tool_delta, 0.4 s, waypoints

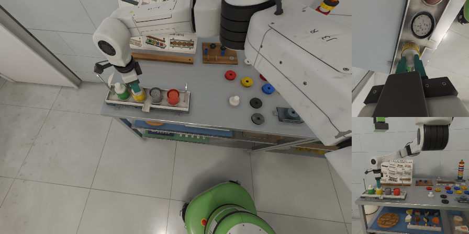R -175 477 327, 0 100 0, 40 0 -92, 23. Base. Head -24 69. Camera 583, 0 93 36, 100 0 0

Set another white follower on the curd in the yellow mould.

R500501500500500500515 B500500500
